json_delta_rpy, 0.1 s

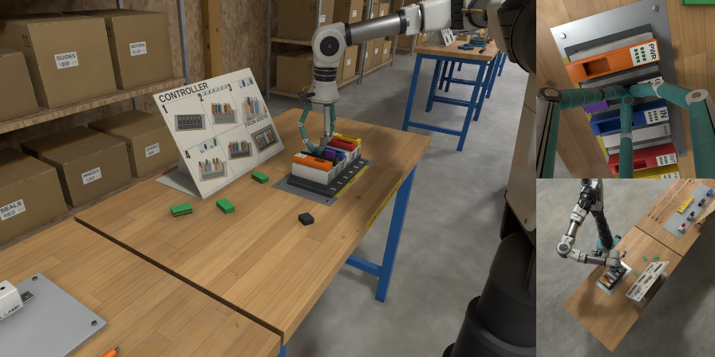R 375 -487 962, 0 0 -100, 43 -90 0, 9, tips 0 -8 196, 9 7 198, -11 7 198. Base. Camera 288 504 1398, 20 -86 -48, -97 -24 2

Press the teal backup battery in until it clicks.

{"arm": {"position": {"x": 0.2, "y": -0.2, "z": 0.5}, "grip": 0.00, "middle": {"middle_x": -1.0, "middle_y": 1.0, "middle_z": 0.6}}}
